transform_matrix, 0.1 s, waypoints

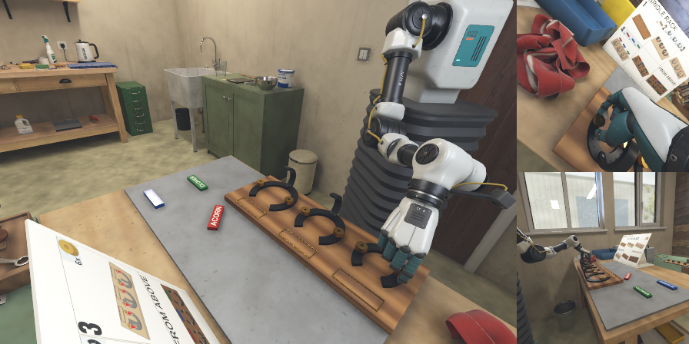R 532 -383 54, 0 0 -100, 72 -70 0, 15, tips 9 25 125, 21 67 126, 7 44 71, -10 42 62, -21 41 56. Base. Camera 828 -712 447, -86 10 -50, 9 99 5
matrix: 0.696 0.718 -0.005 0.532 0.718 -0.696 0.000 -0.383 -0.003 -0.004 -1.000 0.054; gripper: 0.015; thumb: 0.009 0.025 0.125; index: 0.021 0.067 0.126; middle: 0.007 0.044 0.071; ring: -0.010 0.042 0.062; little: -0.021 0.041 0.056
base: 0.000 0.000 0.000

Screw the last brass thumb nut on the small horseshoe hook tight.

matrix: 0.696 0.718 -0.005 0.532 0.718 -0.696 0.000 -0.384 -0.004 -0.003 -1.000 0.054; gripper: 0.001; thumb: 0.001 0.037 0.125; index: 0.029 0.056 0.125; ring: -0.010 0.042 0.061; little: -0.021 0.041 0.055
